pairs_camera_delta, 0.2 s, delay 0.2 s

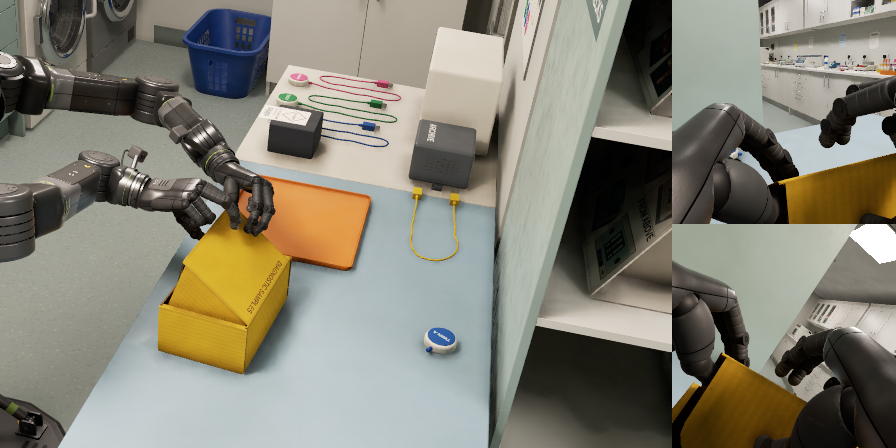R -199 8 1539, 61 72 32, 76 -43 -49, 55, tips 16 12 124, 24 82 125, 6 83 125, -10 40 66, -22 39 60. L -155 8 1579, 4 94 -34, -88 19 43, 1, tips 8 -39 122, 20 -52 122, 5 -58 124, -11 -43 56, -22 -42 51. Base. Camera 1853, 12 -85 -52

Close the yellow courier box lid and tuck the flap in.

R: position x=-6 y=+14 z=+10 rotation rx=+0.0 ry=+0.2 rz=-0.2 grip=-15 thumb thumb_x=-1 thumb_y=+6 thumb_z=+0 index index_x=+0 index_y=+0 index_z=+0 middle middle_x=+0 middle_y=+0 middle_z=+0 ring ring_x=+0 ring_y=+0 ring_z=-1 little little_x=+0 little_y=+0 little_z=+0 | L: position x=-11 y=+13 z=+10 rotation rx=-1.0 ry=+2.5 rz=-4.3 grip=-1 thumb thumb_x=+10 thumb_y=-23 thumb_z=-10 index index_x=+0 index_y=+12 index_z=-6 middle middle_x=+0 middle_y=+15 middle_z=-8 ring ring_x=+1 ring_y=+1 ring_z=+0 little little_x=+1 little_y=+0 little_z=+1 | base forward=+0 left=+0 turn_left=+0.0
